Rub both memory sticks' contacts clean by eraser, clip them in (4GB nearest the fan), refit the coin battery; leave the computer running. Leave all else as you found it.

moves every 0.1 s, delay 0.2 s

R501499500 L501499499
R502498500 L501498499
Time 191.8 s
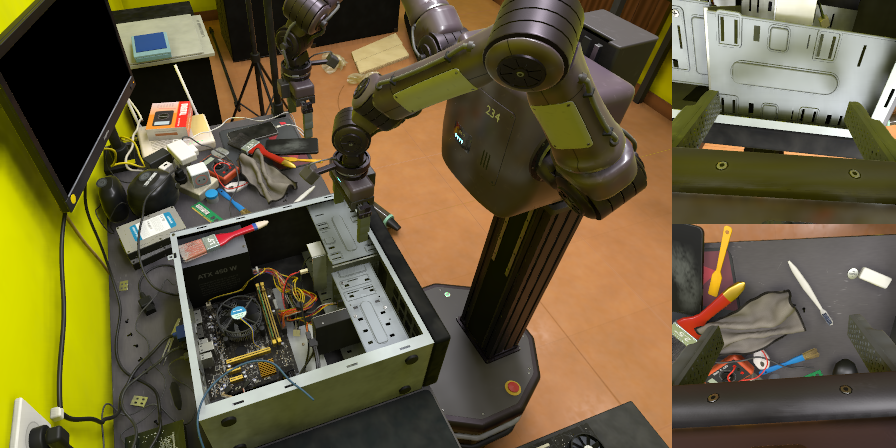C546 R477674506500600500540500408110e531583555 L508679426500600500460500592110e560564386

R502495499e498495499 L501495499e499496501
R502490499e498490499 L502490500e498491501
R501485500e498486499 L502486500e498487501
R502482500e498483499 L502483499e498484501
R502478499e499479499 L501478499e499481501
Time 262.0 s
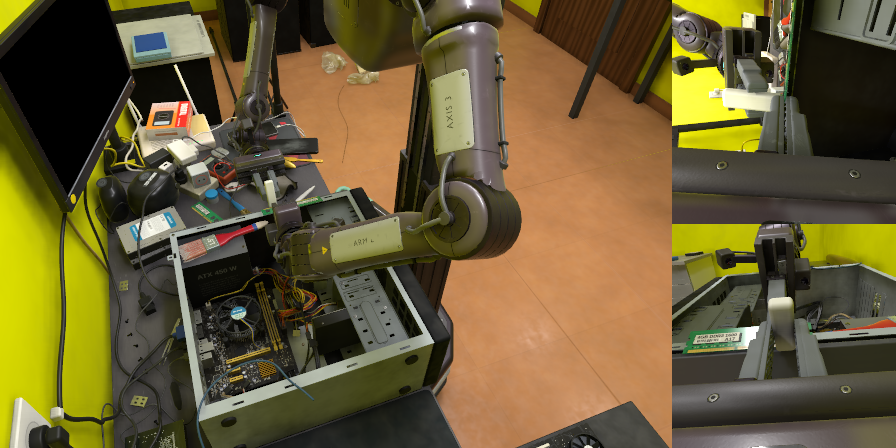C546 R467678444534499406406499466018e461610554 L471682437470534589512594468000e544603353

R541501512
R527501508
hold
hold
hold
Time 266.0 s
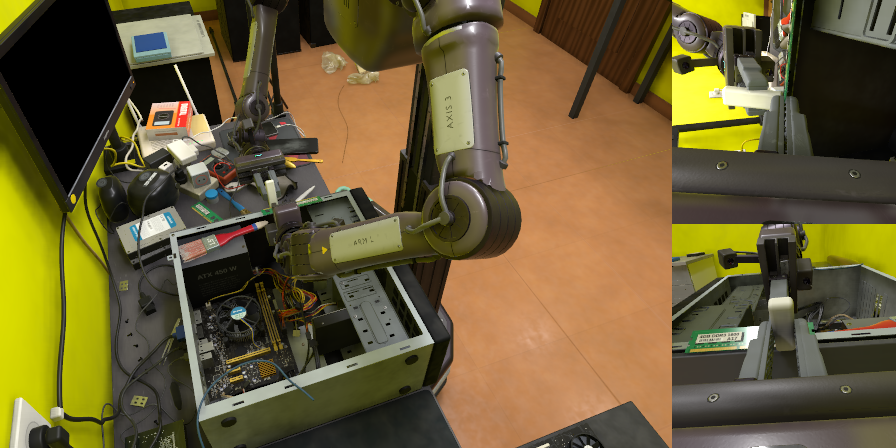C546 R468678444535498406406499465018e461610553 L471682437470534589512594468000e544603353

R542500515
R533495520505499501500
R521490524509499503500
R513491527512499504500
R511495525514500505500
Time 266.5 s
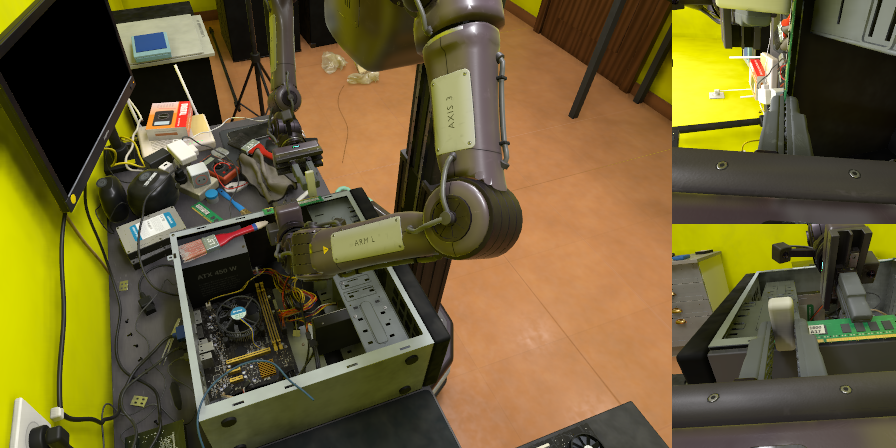C546 R489677453535502406406500465018e466607562 L471682437470534589512594468000e544603353

R508498515510500504500
R503499505
hold
hold
R491498503507507487500 L500490492497495495500
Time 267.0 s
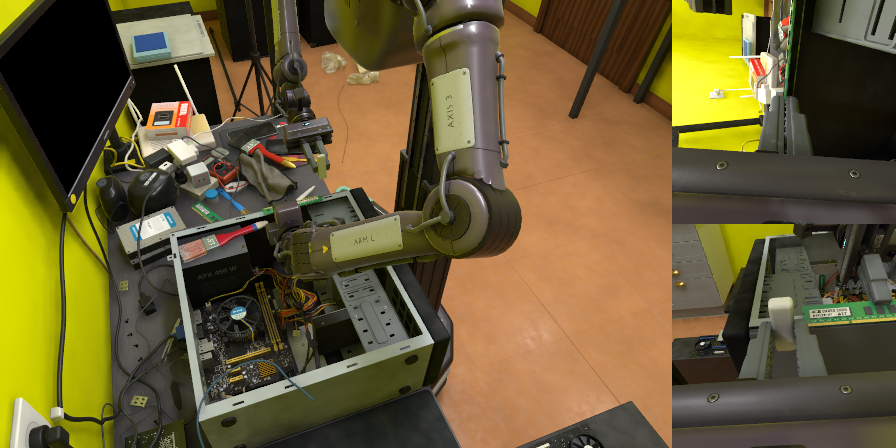C546 R493674463535521408406500465018e465595572 L471682437470534589512594468000e543603353

R481497508515513474500 L499481483494489489500
R478497510518516470500 L499482477492485485500
R477497510518516470500 L499488474491482483500
R477497510518516470500 L498491471491481482500
R477497510518516470500 L498492471491481482500
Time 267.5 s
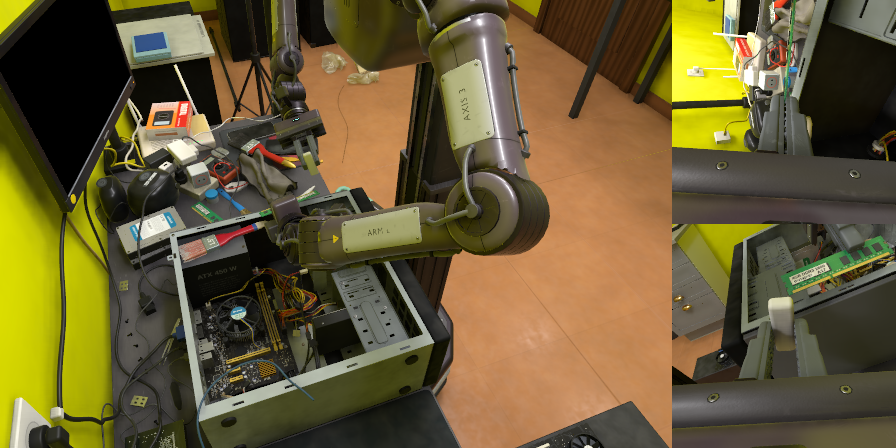C546 R486674465528529408407533483018e466590575 L471676431463546581531588464000e550596349

R478498510518516470500 L498491471490481482500
R481499510518516470500 L500491471490481481500
R485501509518516470500 L501491471491482481500
R488503508518517471500 L501492471491482481500
R492507507518520475500 L501495473490481481500
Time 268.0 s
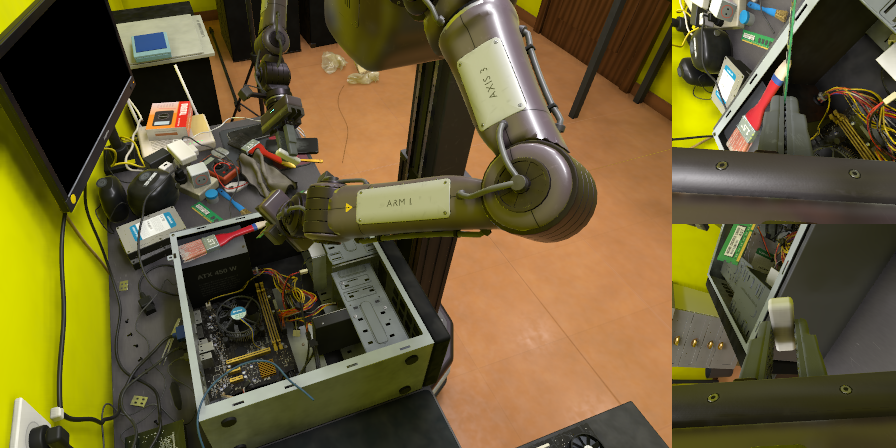C546 R473673470522547415441576527018e466581579 L470671414459572556571564469000e555583343

R495510506517522480500 L502499475490481482500
R499514505517524484500 L501505477490479486500e486507500
R503517505517525486500 L500512478489477489500
R507519503517526486500 L500519480488476491500
R510520502517526486500 L500525483488475493500
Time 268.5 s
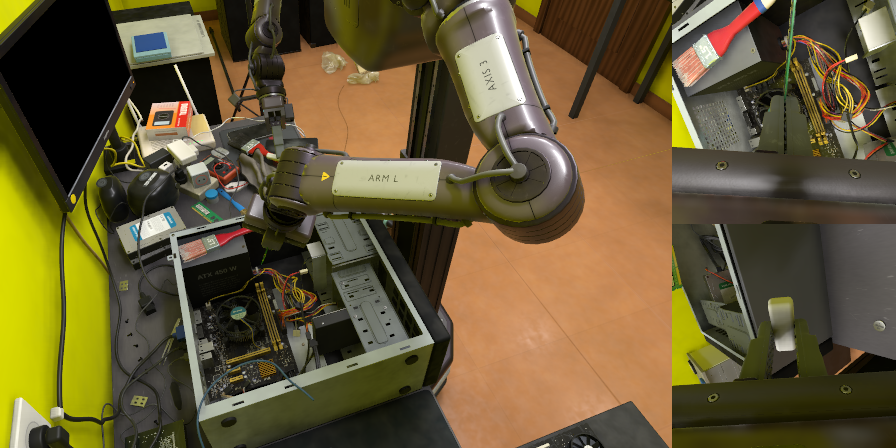C546 R469677474515566427495575566018e466580580 L470670400471591529594532492000e551582342

R511520500516526486500 L500529485487475494500
R512520499515527485500 L500533487488477494500
R512520497511531484500 L499540492493485498500
R513520496507535484500 L497546495498495503500
R515519494506537484500 L498549496500500505500
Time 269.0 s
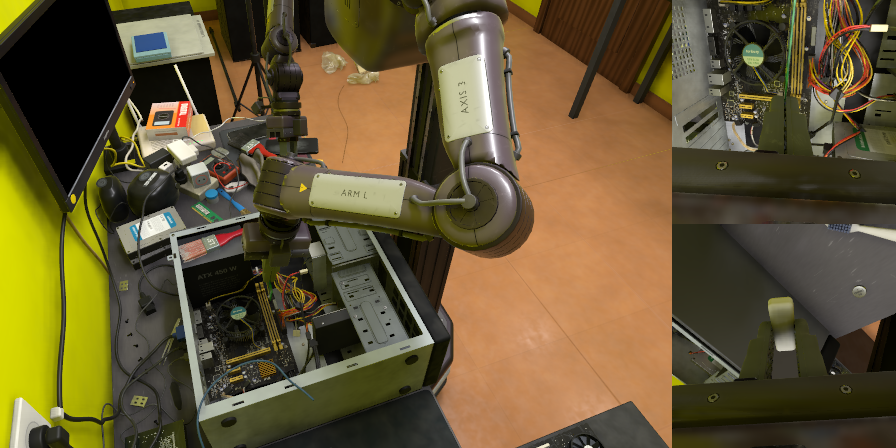C546 R473688474503584446548546575018e468589577 L470684390479598496593521531000e543595347

R516519492506537483500 L499547497500501505500
R515519491505537483500 L499528499500501504500
R513520491505536484500 L499509500
R511526490504528487500
R509534489503519491500
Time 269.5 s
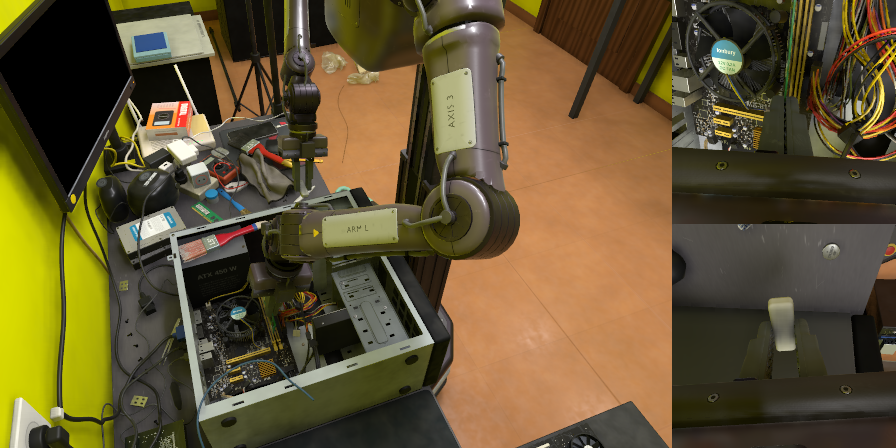C546 R481699471498591458595515527018e476603571 L469707388474596493590527534000e543603352

R506542487501510496500e508525474
R502544487500503499500
R500535491
R500522496500499500516
R500510500
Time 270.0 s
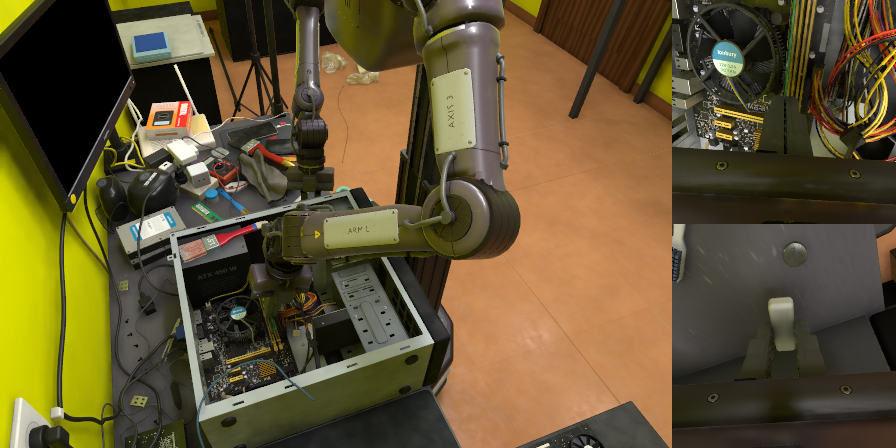C546 R485719464499593463600500496018e482616558 L468708388474596493590527534000e543603352

R501502501500500500500
hold
hold
hold
hold
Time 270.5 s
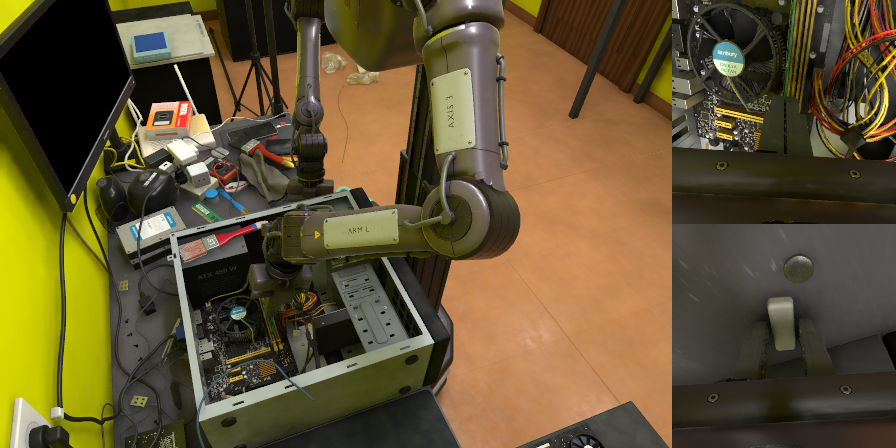C546 R485725463499593463600500496033e483619555 L468708388473596493590527534000e543602352

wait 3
L500499502
R500499502
hold
R501500501
hold
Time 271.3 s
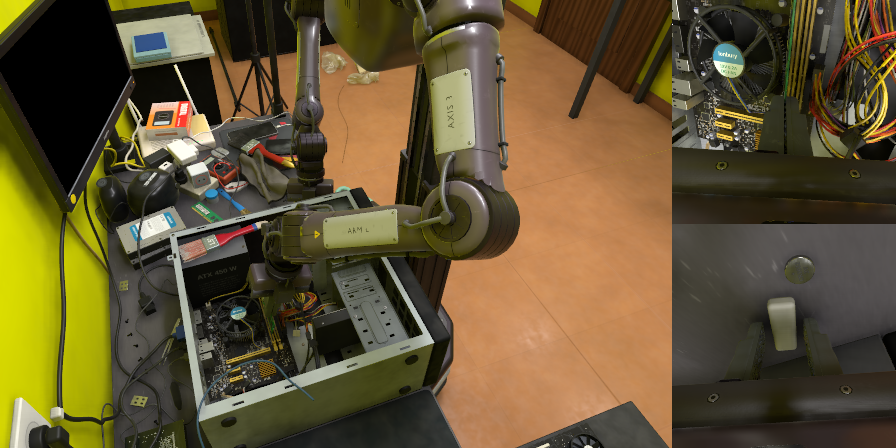C546 R484725463499593463600500497034e483619555 L468708388473596493590527534000e543603352

R501497501 L501500500
R501482505 L501505499
R499467511500499500500 L501510498499500500500
R492463514503493502500 L501510499
R482468514507486504500 L501508500
R470476513510478506500 L501507500
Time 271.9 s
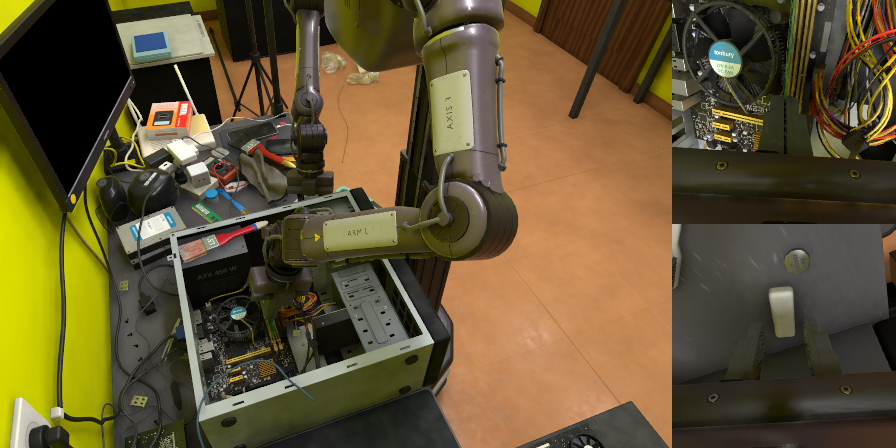C546 R484718465499593463600500497034e482615560 L468710388474596492590527534000e542604353

R460482514513471508500 L500505500
R456484515515468509500
R455485514515469509500
R455489512514470508500
R453494511512474506503
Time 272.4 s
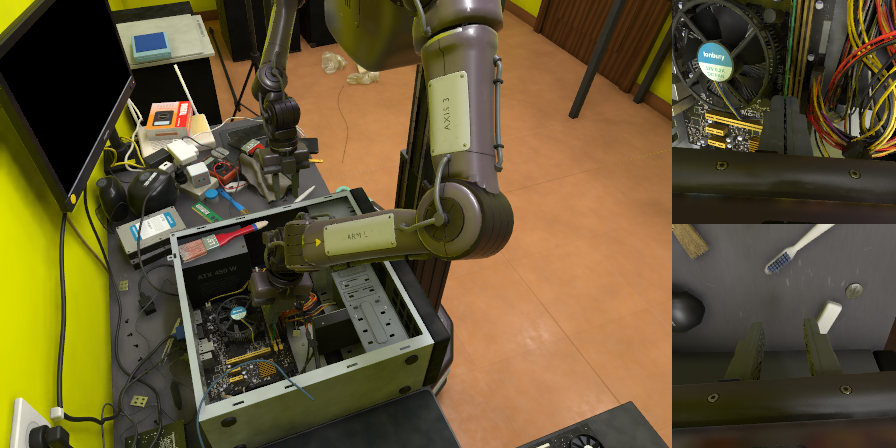C546 R467705473498598482591509540034e470610560 L468713388473596492590528534000e542605354

R452501507508483502500
R451508504504493498505
R452512502502497497500
R452514501501498497506
R452515500501498497500
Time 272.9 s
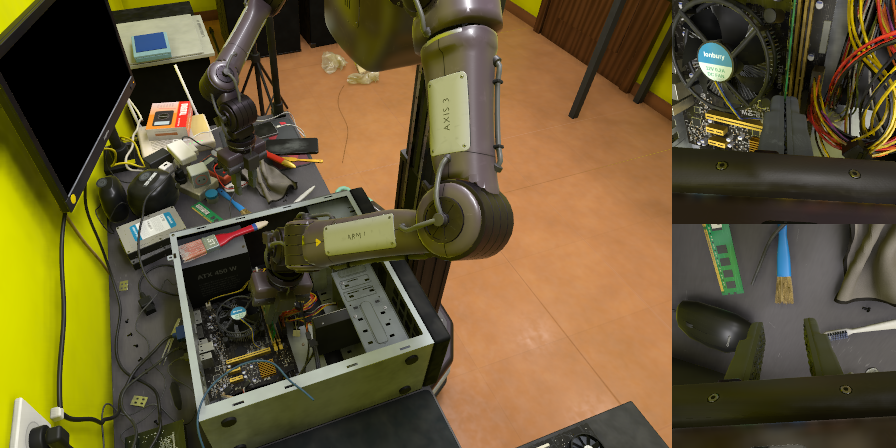C546 R441704477495600498568505573034e458611550 L468713388473596492590528534000e542605354

R456514500501498497500
R473508500
hold
hold
hold
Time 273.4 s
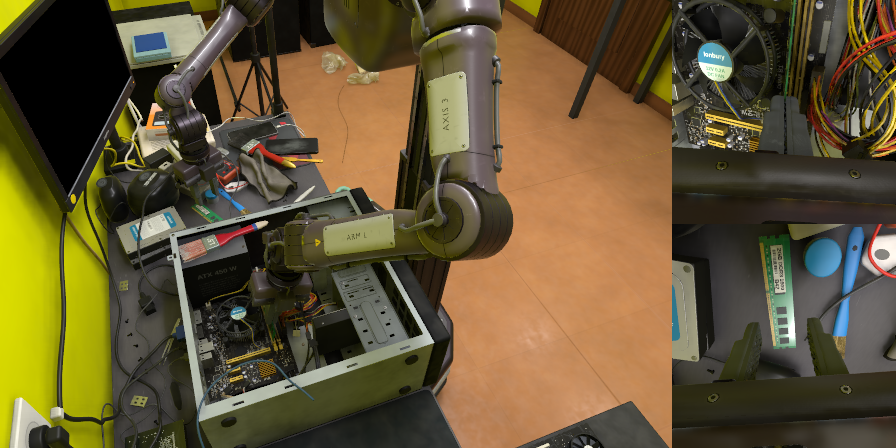C546 R418711476501600500566500575040e450611537 L468713388474596493590527534000e542605354

L501501501
L502501501
L503501501
L504501502
L505501502499501499500
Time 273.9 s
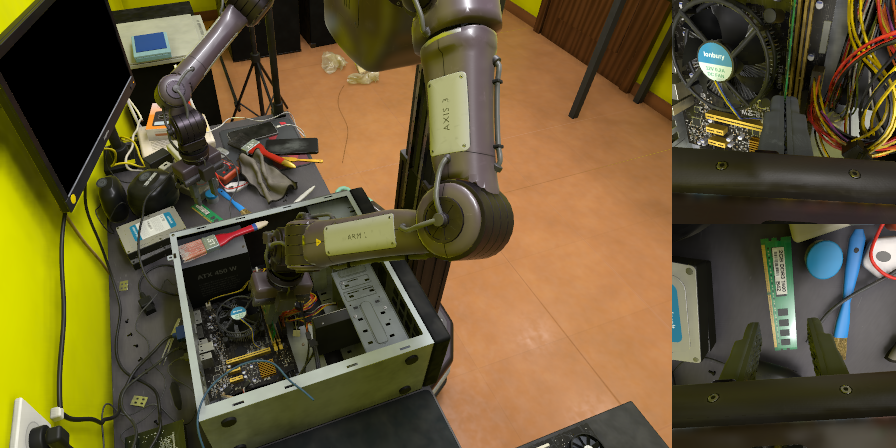C546 R418711476500600500566500575040e450611538 L468713388473596492590528534000e542605354

L505501502
hold
L505500502
hold
hold
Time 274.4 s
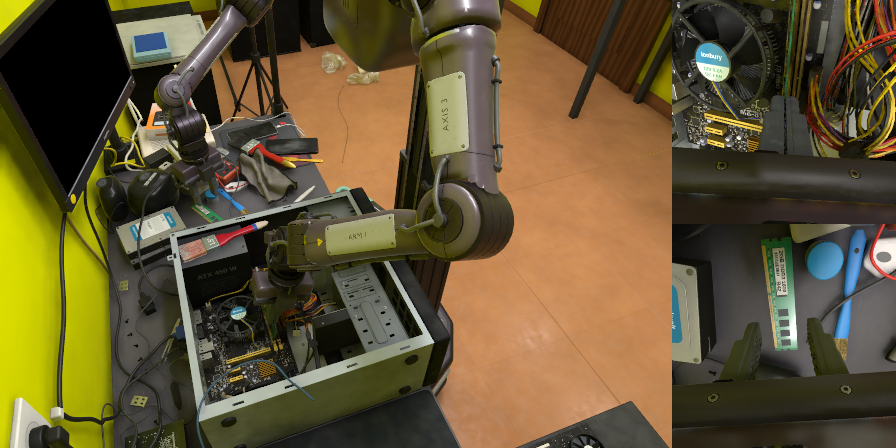C546 R418711476500600500566500575040e450611538 L469713388473596492590528533000e542605354

L504501501
hold
L503501501
L502502501500500499500
L501502500
L501502500501500498500
L500502500501500495500
L499502500502500492500
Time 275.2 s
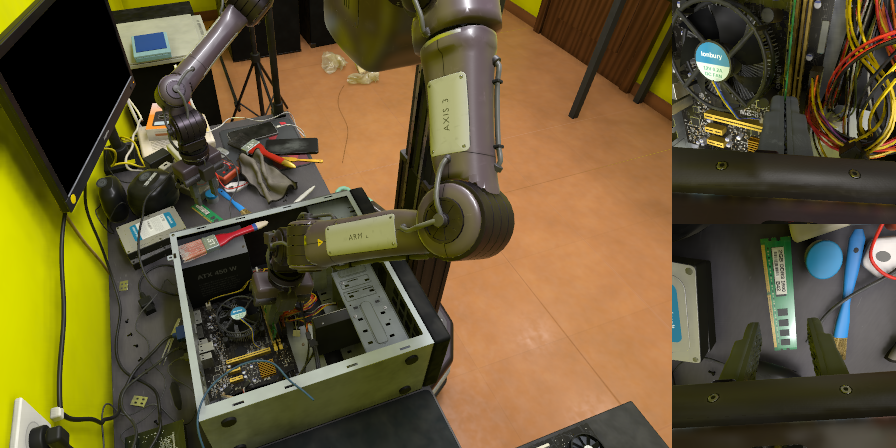C546 R418711476500600500566500575040e450611538 L469713388473596492590528534000e542605354

L499502500503500490500
L499502500503500490500
L499501500503500491500
L499501500503500492500
L500501500501500495500
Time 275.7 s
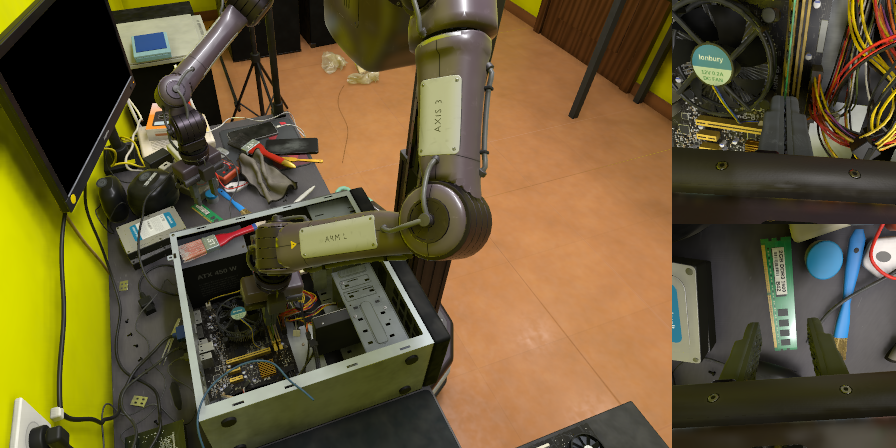C546 R418711476500600500566500575040e450611538 L468714387488599498593512535000e537607356

L500501500500500498500
hold
hold
R494516506 L500500501501500497500
R487531511 L499501501503500494500
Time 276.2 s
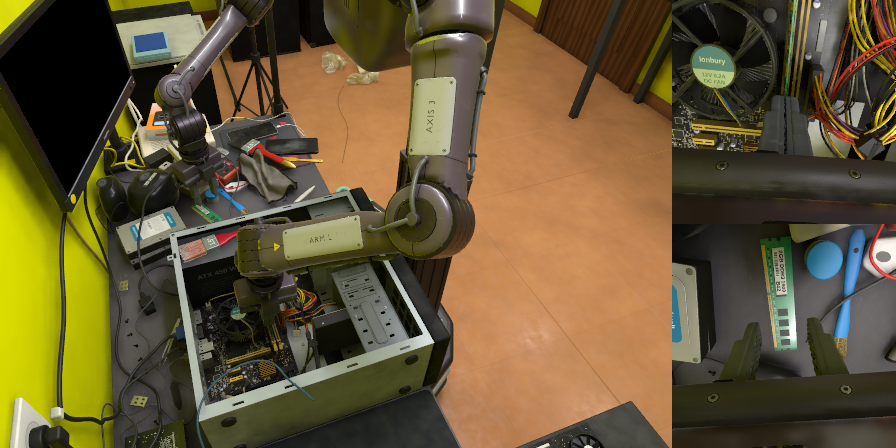C546 R418711476500600500566500575040e450611538 L467714387495600500594505535000e533609358

R488532510 L499503501502500495500
R492524506 L500505501501500498510
R497517503 L501505501500500500509
R500511501
R501505501
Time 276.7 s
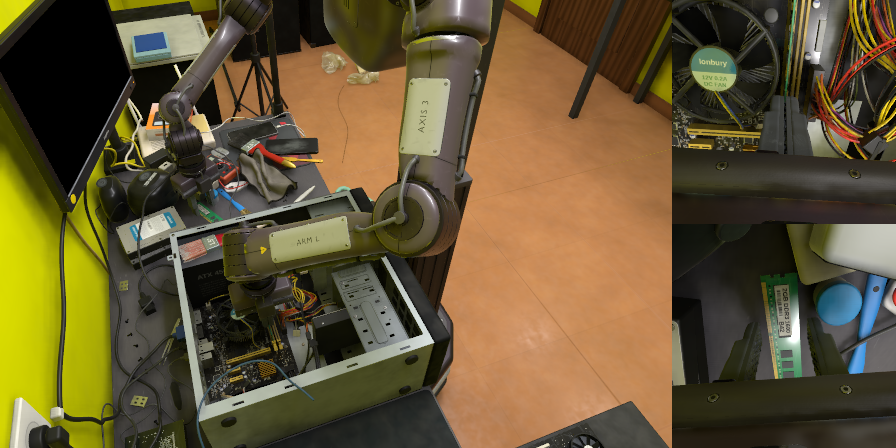C546 R413724480500600500566500575040e450613532 L467714387501600504594497535000e529610360

hold
hold
R500500501500500500485
hold
hold
hold
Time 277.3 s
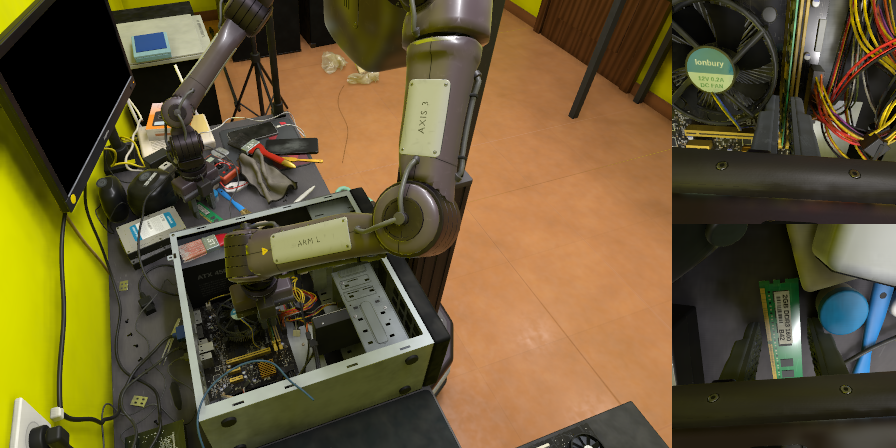C546 R413727480500600500566500575040e450613530 L467715387501600503594498535008e529610360

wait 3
R501499500500500500494
hold
hold
L499498502
L499489502
L500477502500500501503e500492492
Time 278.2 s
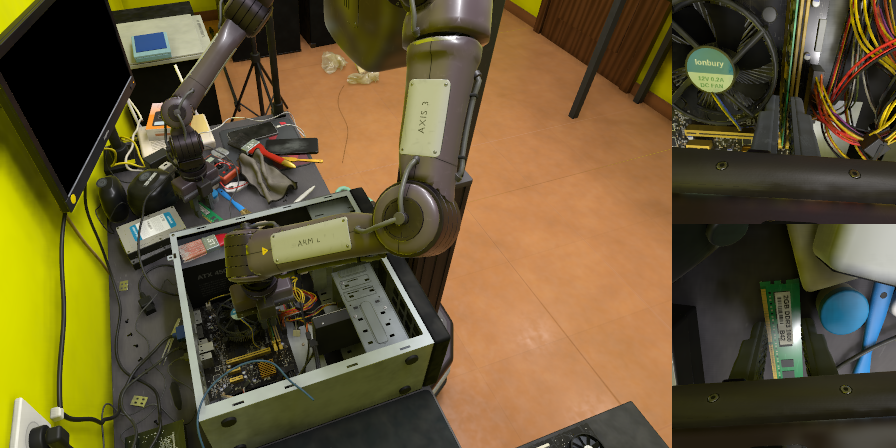C546 R413727480500600500566500575029e450613530 L467715387501600503594498535008e529610360

L502465505
L506458508499500501508
L510455510498500500500
L511456510497500500500
L508472506
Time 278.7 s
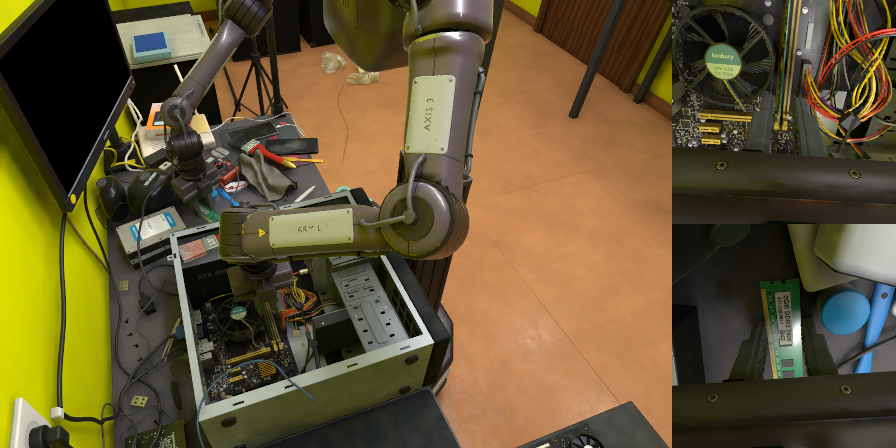C546 R413727480500600500566500575029e450613530 L468702389500600502594499535016e531606356

hold
hold
L501499500
hold
hold
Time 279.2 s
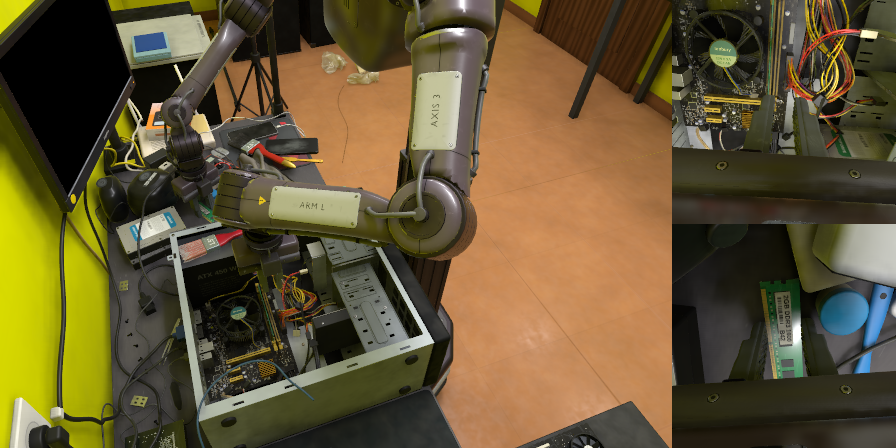C546 R413727480500600500566500575029e450613530 L471690392500600500594500535016e532604354

hold
R501488501 L500477507503504502500e494486490
R502475501500502500500 L499457514507509503500e492471479
R506464503500509500500 L500455518509515506500e496466478
R511458504500516500500e501492524 L502464521510521508500e506473483
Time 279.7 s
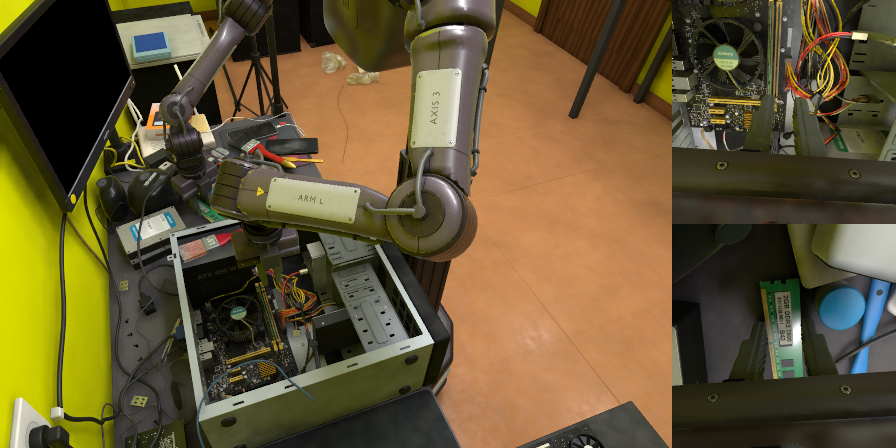C546 R413723480500600500566500575029e450613531 L470683394498600503595501531016e532602352

R514452504500522500500 L502470523512527510500
R517450502500526499500 L501475525512530512500
R521455496497529498500 L500479526512531513500
R524463489493532497500 L499483526512530514500
R527471484490534496500 L495487524510526518500
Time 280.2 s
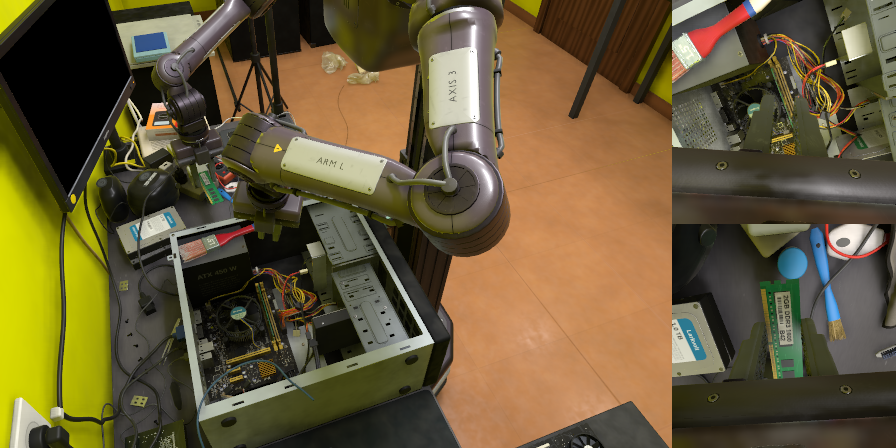C546 R419699481500600499589501546029e452609545 L470666406487596526598517487016e536588343

R528476480487535496500 L492491523508521522500
R529478477486535496500 L491494522506518524500
R530479476486535496500 L491496521506517526500
R529479475486535496500 L489498521506516526500
R528479476486535497500 L488500521506515526500
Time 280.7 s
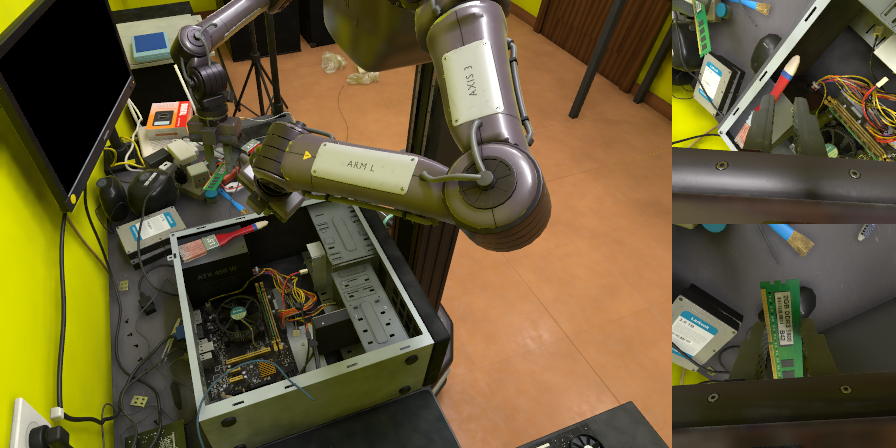C546 R434684471500597477599496483029e462610555 L466661418469582548570554453016e545584342

R528479477486535497500 L487501522506516526500
R527479477486535497500 L488500522506516526500
R524481479487532497500 L490499520506514524500
R522483481488528497500 L492499518505513522500
R517486487491522498500 L492499518505513522500
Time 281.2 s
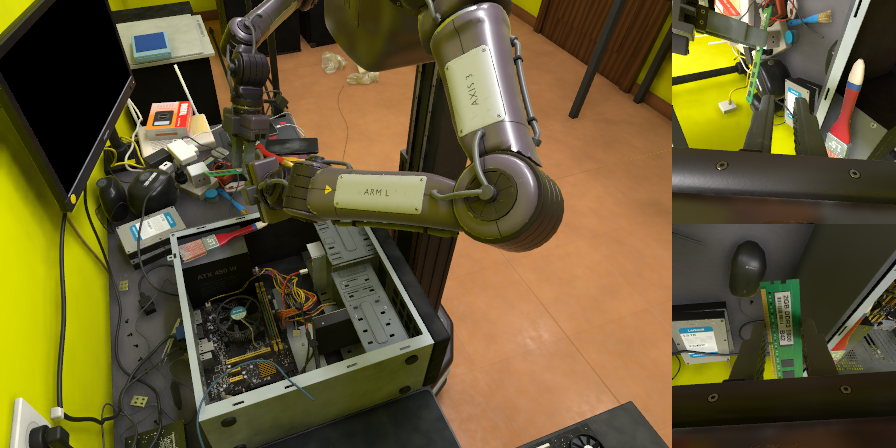C546 R449673458484589458567479429029e479612563 L459661430453556568521582446016e548588344

R508493495 L492500520506514523500
R502498499498503500500 L493500517505512520500
R499500500 L496499509502506511500
R500500501 L500499503500502503500
hold
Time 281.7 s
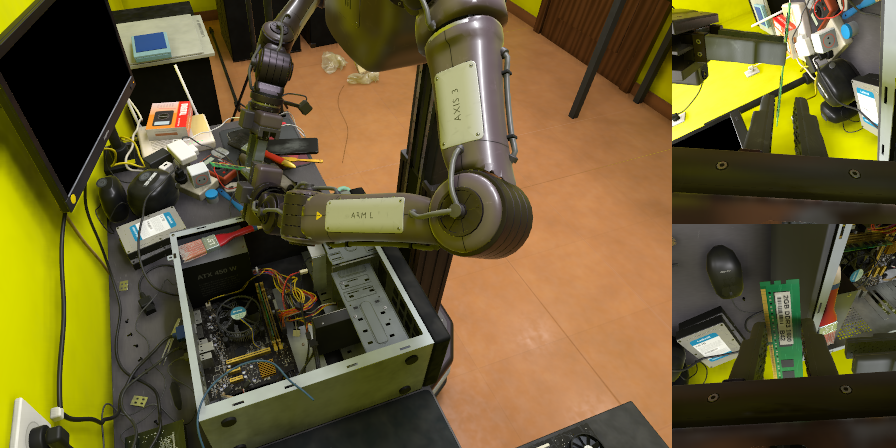C546 R455669454475585454546468417029e488612566 L454660439453531583476585454016e544597349

hold
hold
hold
R501500500 L500500500
hold
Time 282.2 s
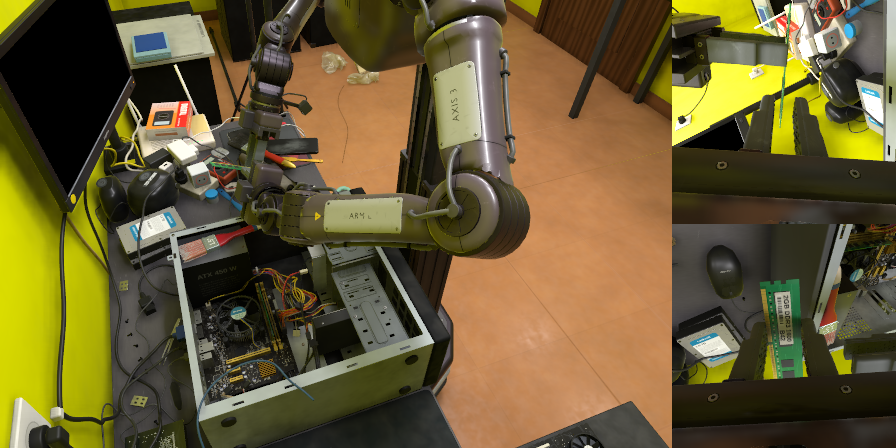C546 R455669454475585454546468417029e488611566 L454660439454531583475585454016e543598349

L501500500
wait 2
L492504516
L484509530500500499500
L486508528
L492505516
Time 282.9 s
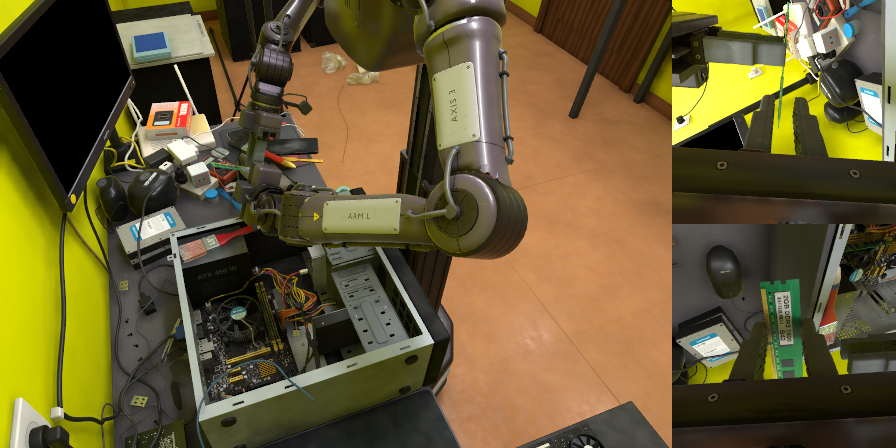C546 R455669454475585454546468417029e488611566 L453661441453531583475585454016e542599350

L498502507
hold
hold
L501500500500500500484
hold
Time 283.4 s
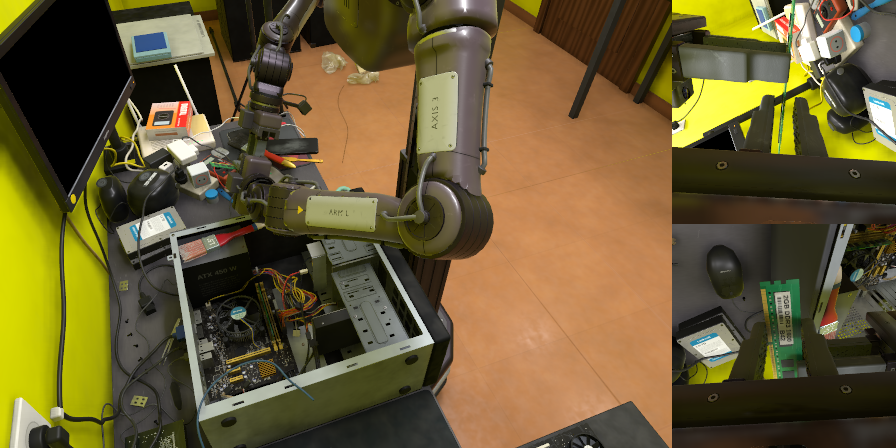C546 R455669454475585454546468417029e488611566 L448664449454531583476585454016e537605354

hold
L501499500
hold
hold
hold
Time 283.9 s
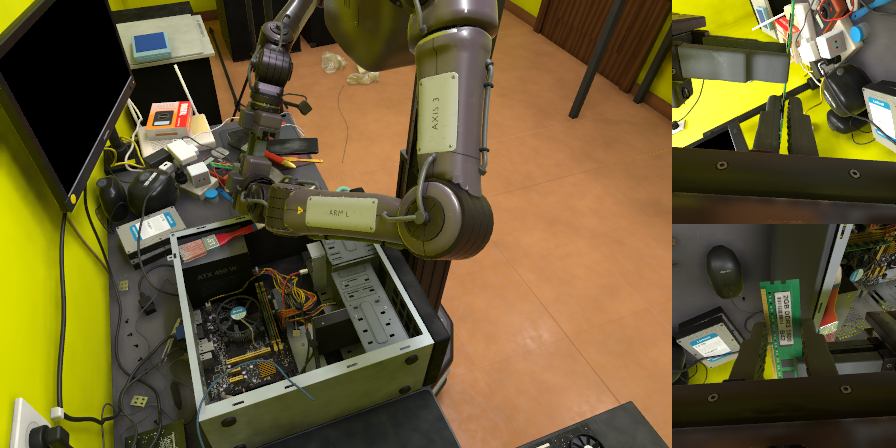C546 R455669454475585454546468417029e488611566 L448664449454531583476585454001e536605354

hold
R501499500500500501513
hold
hold
hold
R501500501
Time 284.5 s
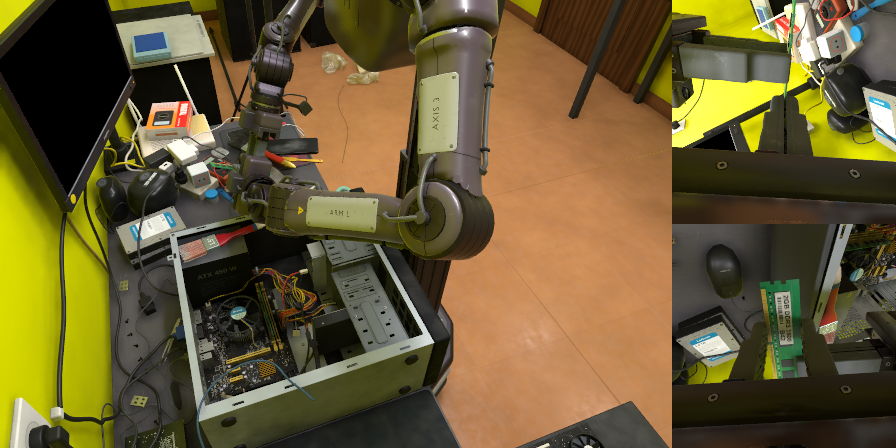C546 R455669454475585454546469417029e488611566 L448664449454531583476585454000e537605354

hold
R504491506
R510475516
R514477524504493503500
R515497526510481510500
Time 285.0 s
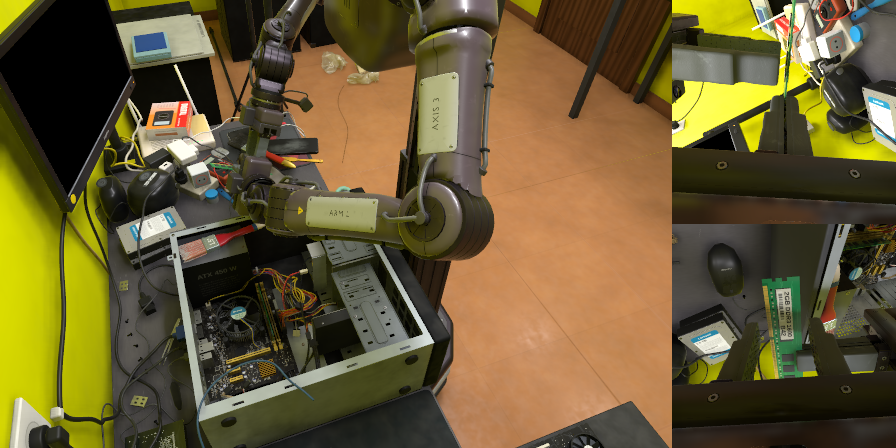C546 R456666455475585454547469417042e488610567 L448664449454531583476585454000e537605354

R514515526515472515500 L509503496501500496500
R513524526517469516500 L524511486504500488500
R513527524517469516500 L535515479506500482500
R513527522516469517500 L539516477507500481500
R515529519515471514500 L537518479507500482500
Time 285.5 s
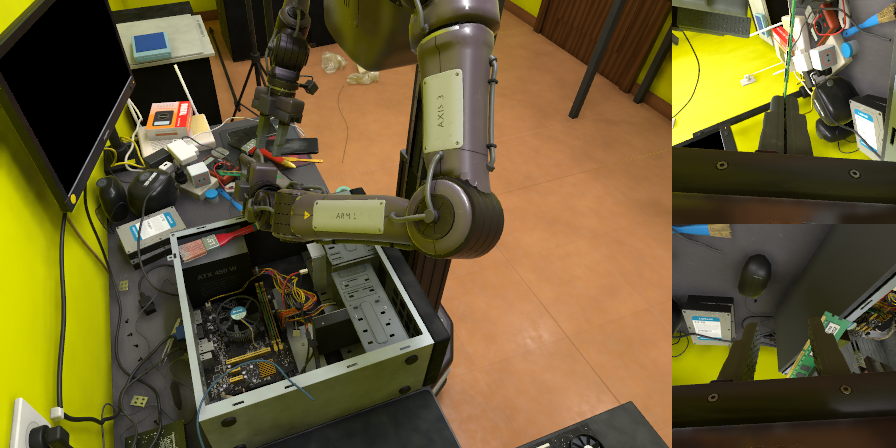C546 R462669470473589462581499441042e482597577 L455667445458533584486590458000e539604353

R516533513512474510500 L533523482506500484500
R518537504506481503497 L523525488504500489500
R521541496501488495500 L510522495502500495500
R523542489499493490496 L502515500
R524542486498495489500 L500507501
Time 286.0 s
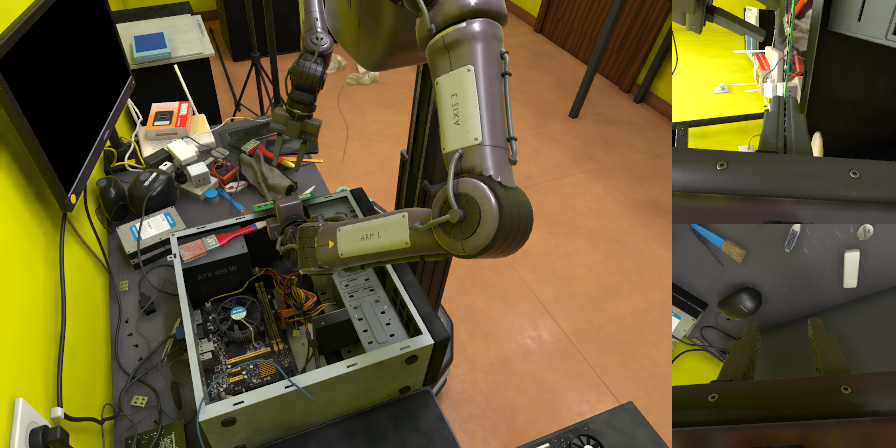C546 R471688476474591467596522485042e480599576 L471679436467534588512594468000e545600351

R524542485498495489500
R525542485498494489500 L501500500
R519531488499495491500
R509514495
R502502500500500499497
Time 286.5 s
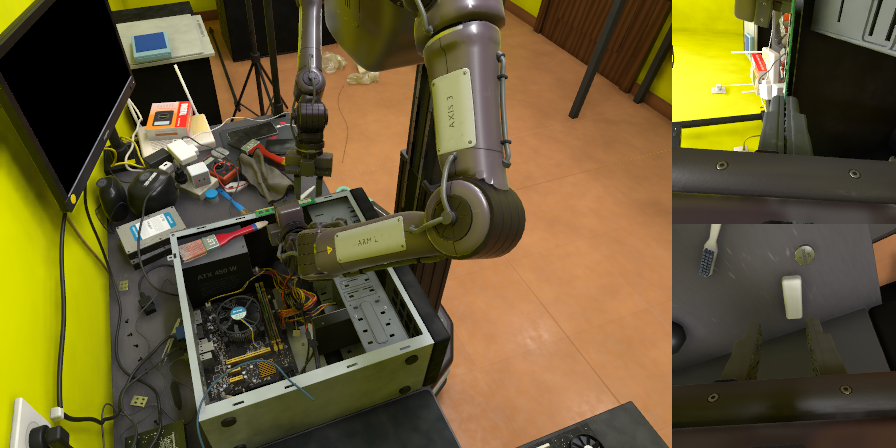C546 R484711469497593463600502496038e484610566 L471682437467534588512594468000e544602352

R501499501499500500497
hold
hold
hold
hold
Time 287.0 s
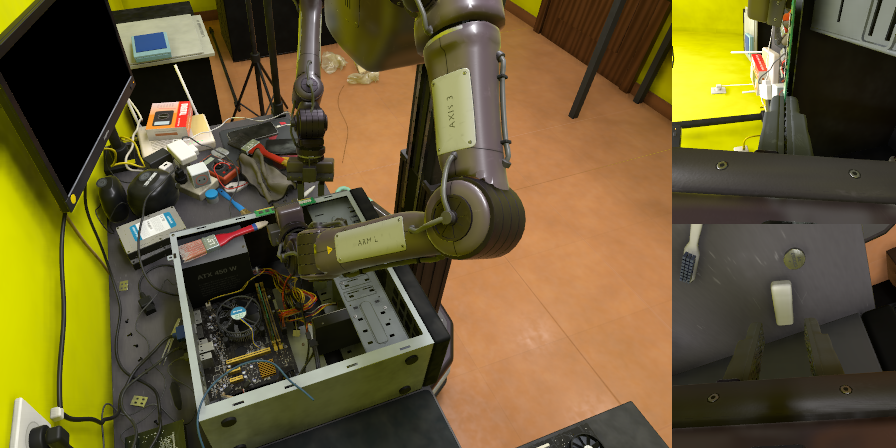C546 R485713468499593462600500497035e484612564 L471682437467534588512594468000e544602352

R500511495
R500523490
R500525490
R500520492
R500515494
R501510496
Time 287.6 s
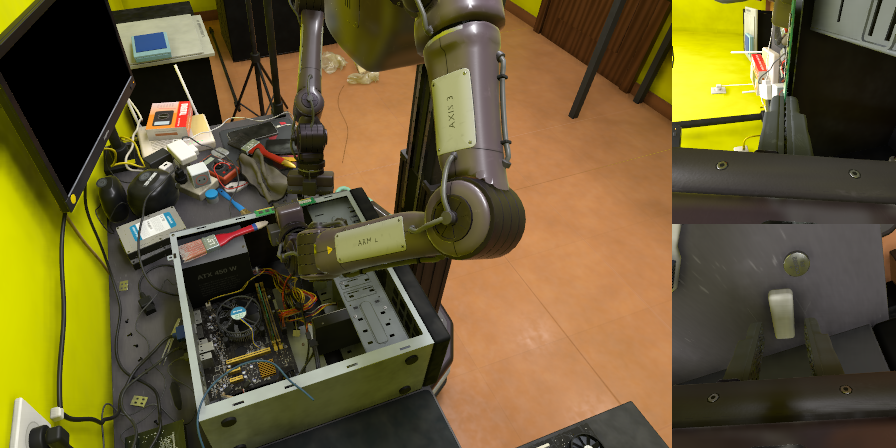C546 R485722464499593462600500497035e486617559 L471682436467534588512594468000e544602352

R501505498
hold
hold
R501500501500500500474
hold
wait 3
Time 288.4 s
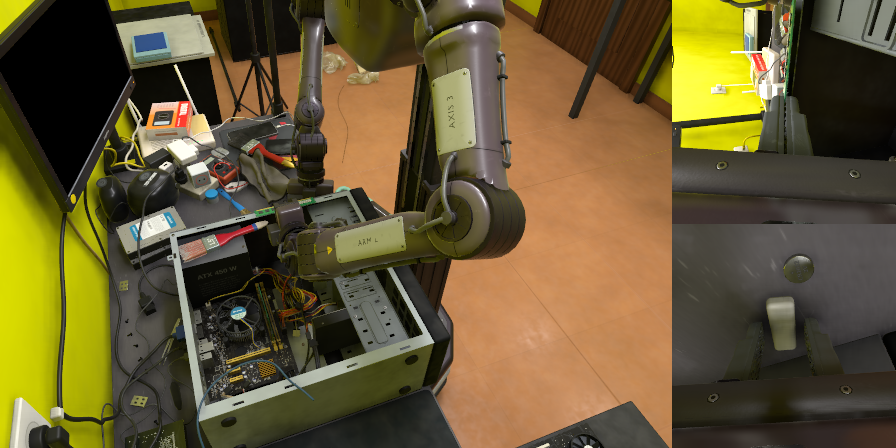C546 R485725463499593462600500497035e486620555 L471682436467534588512594468000e544602352

hold
hold
hold
R501487503
R500473506
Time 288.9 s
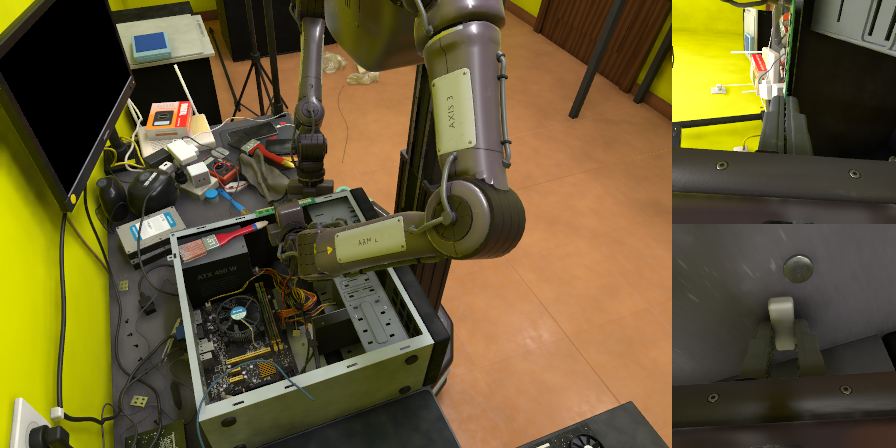C546 R485725463499593462600500497018e486619555 L471682436467534588512594468000e544602352

R499462511500499501500e491481523
R497456514500495503500
R494461512498482509500
R491470509496468515500
R489474507495462517500
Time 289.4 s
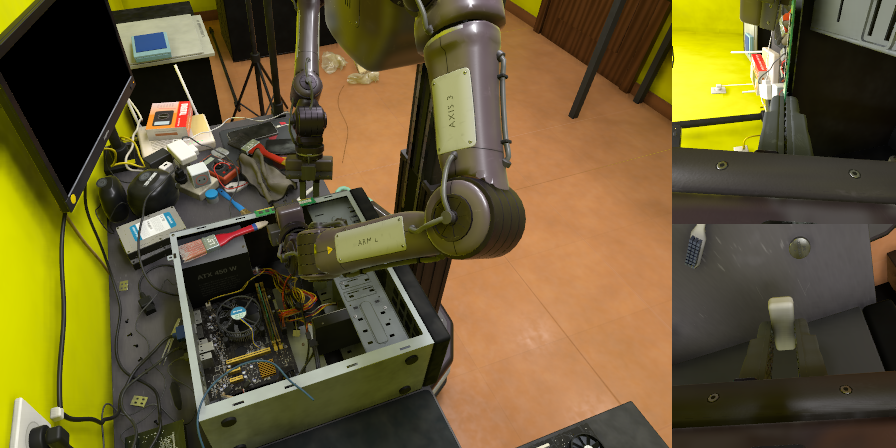C546 R484708467498592462600503504018e483612564 L471682436467534588512594468000e544602352

R488474506495461518500
R488474506495461518500
R489474506495461518500
R489474505494461518500
R489474504493463518500
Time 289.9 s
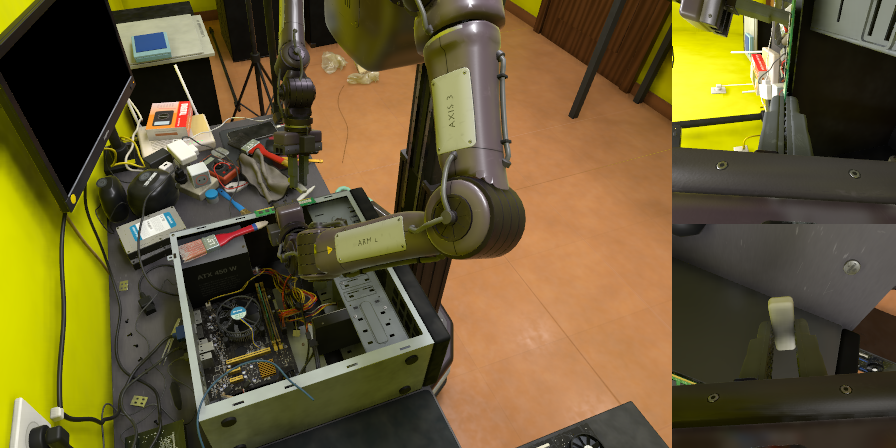C546 R477693471500588452567536565018e472599573 L471682436467534588512594468000e544602352

R490473502488469515500
R490472500483474512500
R491472498481476511500
R494474497480476511500
R498478495480476511500
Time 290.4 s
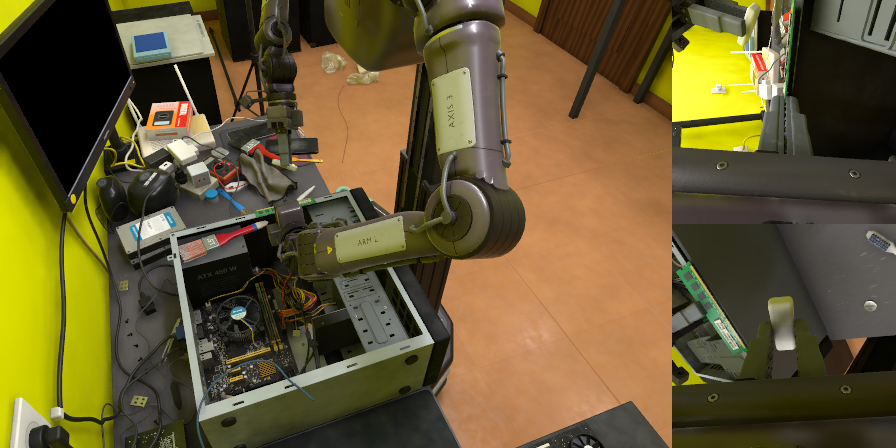C546 R471679472509576435507564576018e467584579 L471682436467534588512594468000e544602352

R502483494481477512500
R506488494482479519500
R509494493481482527500
R513499492481483531500
R515503492481483532500
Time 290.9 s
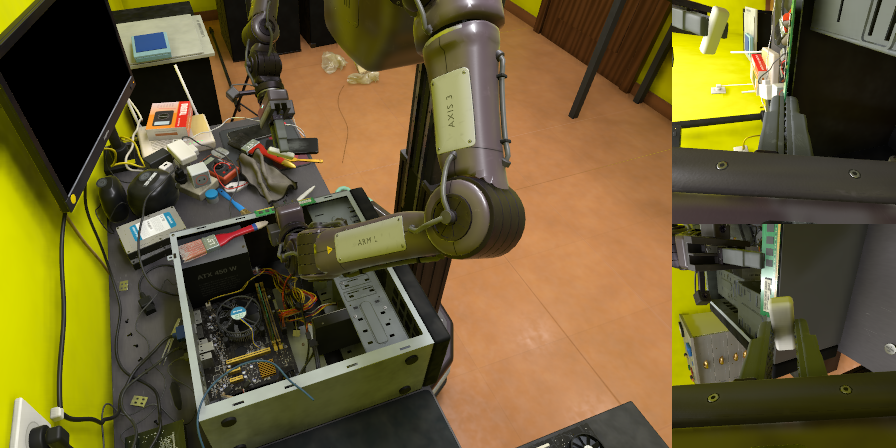C546 R471669469523554419459581542018e465579580 L471682436467534588512594468000e544602352

R519505491481483532500
R520506490481484532500
R521507490481484531500
R522508491481483531500
R522507492481483532500
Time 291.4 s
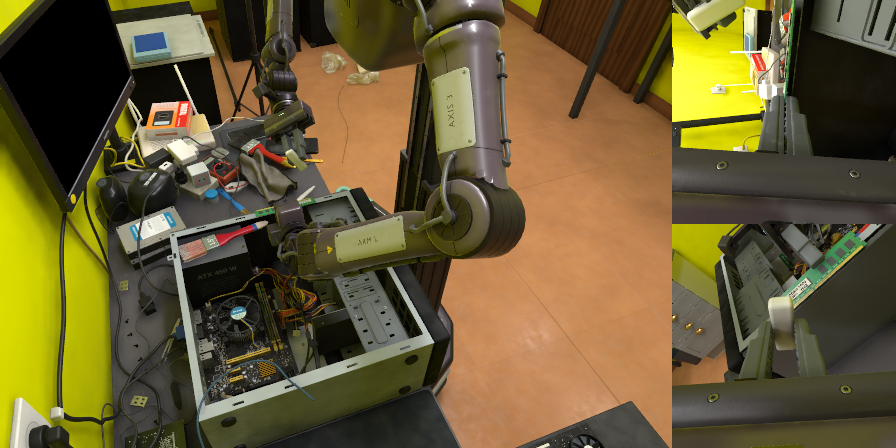C546 R480672464524534409413549495018e467587578 L471682436467534588512594468000e544602352

R520507493483484530500
R513504495489490519500
hold
hold
hold
